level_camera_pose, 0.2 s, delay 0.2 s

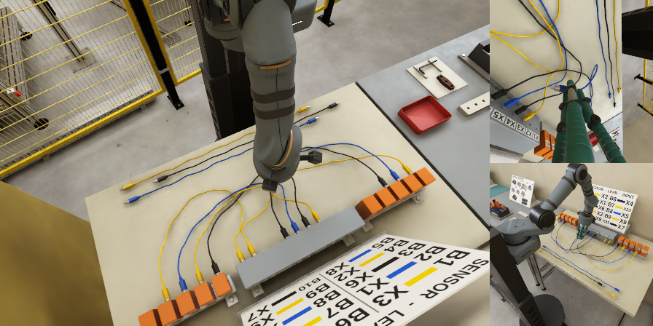R 62 700 320, 7 97 25, -71 -13 69, 19. Base. Camera 1683, -3 89 45, 100 4 0
R515675330507597525429487569019 B500500500

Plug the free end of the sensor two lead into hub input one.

R536676328500597526412488546010
